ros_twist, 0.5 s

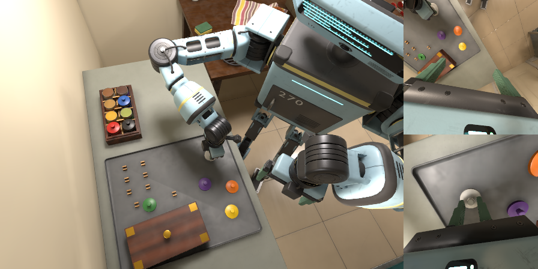R 360 -216 34, 0 0 -100, 68 73 0, 28. L 480 20 356, 0 -1 -100, 0 100 -1, 110. Base. Camera 739 -117 946, -42 -17 -89, -51 86 8

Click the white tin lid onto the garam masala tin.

right_twist: {linear: {x: 0.000, y: 0.001, z: -0.016}, angular: {x: 0.01, y: 0.00, z: 0.01}}
right_gripper: {position: 0.000}
left_twist: {linear: {x: 0.000, y: 0.000, z: 0.000}, angular: {x: 0.00, y: 0.00, z: 0.00}}
left_gripper: {position: 0.110}
cmd_vel: {linear: {x: 0.000, y: 0.000}, angular: {z: 0.000}}
